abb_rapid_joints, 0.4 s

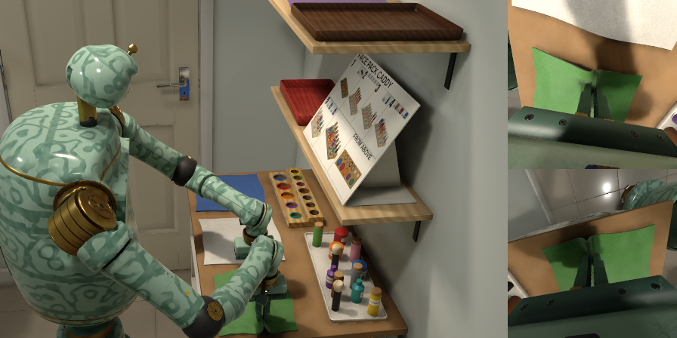R joints 50 16 -66 82 81 -109 2, 455 -68 814, 0 2 -100, -100 0 0, 7. L joints 50 20 -66 84 82 -110 0, 458 104 816, 0 2 -100, 100 -2 0, 7. Torso joints 373. Base. Camera 207 -1211 1896, 16 86 -48, 99 -16 4
T_ROB_R: MoveAbsJ [49.7,15.7,-66.3,81.8,81.1,-108.6,1.6], vmax, fine, tool0;
T_ROB_R: g_MoveTo 6.7;
T_ROB_L: MoveAbsJ [49.8,19.8,-65.7,83.9,82.5,-110.4,-0.4], vmax, fine, tool0;
T_ROB_L: g_MoveTo 7.0;
Set_torso [372.9];
Set_base [0.0,0.0,0.0];

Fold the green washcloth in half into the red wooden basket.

T_ROB_R: MoveAbsJ [52.6,16.5,-66.1,85.2,87.2,-114.5,6.6], vmax, fine, tool0;
T_ROB_R: g_MoveTo 7.8;
T_ROB_L: MoveAbsJ [51.8,20.8,-64.5,88.2,87.9,-116.8,4.8], vmax, fine, tool0;
T_ROB_L: g_MoveTo 7.6;
